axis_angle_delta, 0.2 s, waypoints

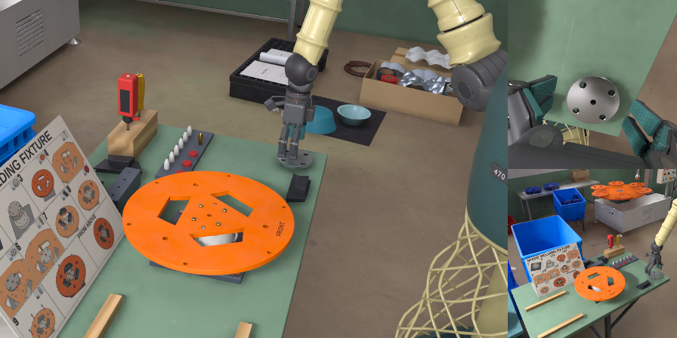R 421 -501 51, 1 1 -100, -65 -76 -1, 112. Base. Camera 1308 813 911, -44 -74 -51, -88 46 9

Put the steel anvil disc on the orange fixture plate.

position: -1.0 0.5 -0.4; rotation: 0.03 1.00 -0.01 0.2
base: 0.0 0.0 0.0
